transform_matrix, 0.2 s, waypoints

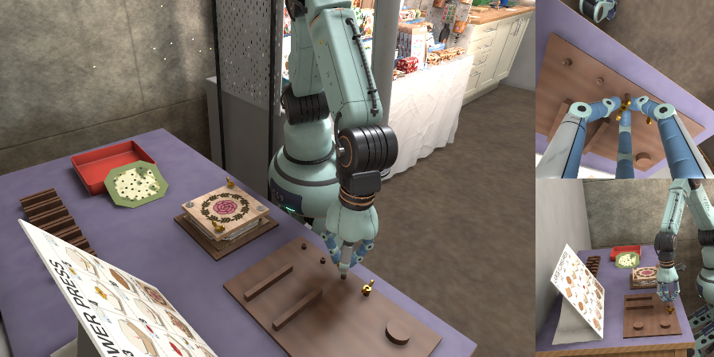R 251 390 50, 1 0 -100, -5 100 0, 9, tips 0 -15 147, 10 6 146, -10 6 146. Base. Camera 690 650 560, -56 -62 -54, -75 66 1
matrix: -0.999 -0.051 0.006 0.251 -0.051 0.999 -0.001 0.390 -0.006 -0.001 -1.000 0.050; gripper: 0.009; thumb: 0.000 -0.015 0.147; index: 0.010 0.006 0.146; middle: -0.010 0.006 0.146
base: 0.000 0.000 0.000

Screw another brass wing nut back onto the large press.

matrix: -1.000 0.028 0.006 0.271 0.028 1.000 -0.001 0.364 -0.006 -0.001 -1.000 0.070; gripper: 0.000; thumb: 0.000 -0.008 0.144; index: 0.004 0.002 0.142; middle: -0.002 -0.001 0.142
